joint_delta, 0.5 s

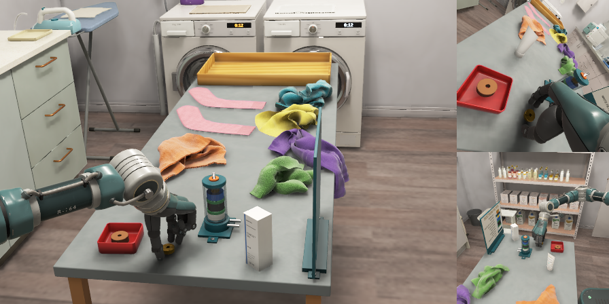R joints 70 62 -78 101 100 -55 -36, 517 -177 17, 0 -1 -100, 39 92 -1, 43, tips 15 17 125, 23 75 125, 7 75 125, -10 40 66, -21 39 60. Torso joints 498. Base. Camera 654 -1123 629, -1 91 -41, 100 -1 -5

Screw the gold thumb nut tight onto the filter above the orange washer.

R497500500500498503498479t501510499i500494500m500494500r500501498l501500499
